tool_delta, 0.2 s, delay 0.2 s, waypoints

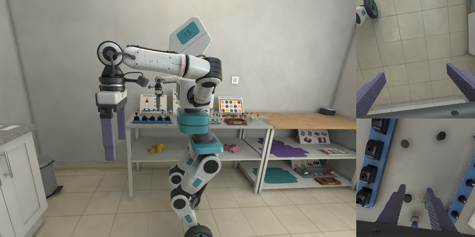R -182 347 1577, 0 100 -1, -28 1 96, 42. L -178 224 464, 0 100 0, 10 0 -100, 128. Base. Camera 469, 1 28 96, 100 -4 0

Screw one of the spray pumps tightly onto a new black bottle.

R449585499499499484490 L500500500500500500500 B499500500
